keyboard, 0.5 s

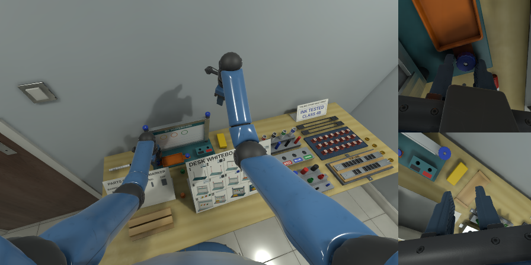R 106 523 612, 0 96 29, 48 -26 84, 33. L -248 879 477, 0 100 0, -19 0 -98, 33. Base. Head 0 52. Camera 918, 0 78 62, 100 0 0

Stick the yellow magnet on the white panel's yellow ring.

L> d2 r1 s6 q54
